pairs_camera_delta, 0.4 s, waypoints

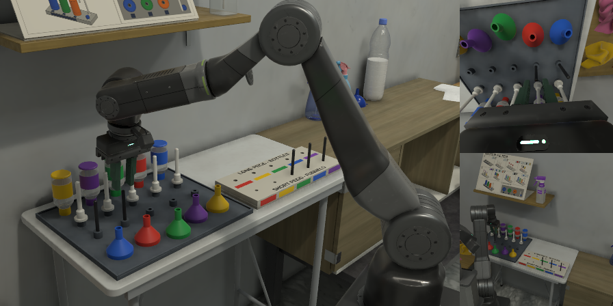R -239 65 1166, -12 87 48, -71 26 -66, 26. Base. Camera 641, 2 -92 -39

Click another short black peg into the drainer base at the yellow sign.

position x=-3 y=+45 z=+21 rotation rx=-0.1 ry=+0.1 rz=-0.1 | base forward=+0 left=+0 turn_left=+0.0
